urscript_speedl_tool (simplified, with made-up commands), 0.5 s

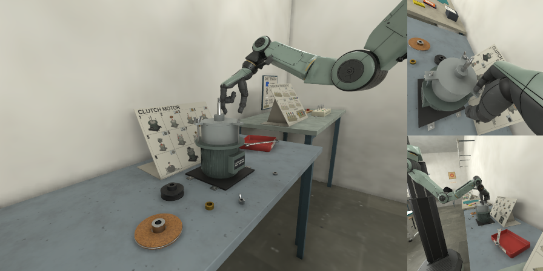R 116 88 780, -1 100 0, -100 -1 -4, 24, tips 19 27 149, 19 88 150, 8 52 89, -13 48 80. Base. Camera 337, -1 24 97, 100 4 0

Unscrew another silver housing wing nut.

speedl(in_tool([-0.048, -0.001, -0.001, 0.00, 0.00, 0.00]), a=5)
rq_move(208)
set_thumb([0.000, 0.000, 0.000])
set_index([0.001, -0.002, 0.000])
set_middle([0.000, 0.000, 0.000])
set_ring([0.000, 0.000, 0.000])
set_base([0.000, 0.000, 0.000])
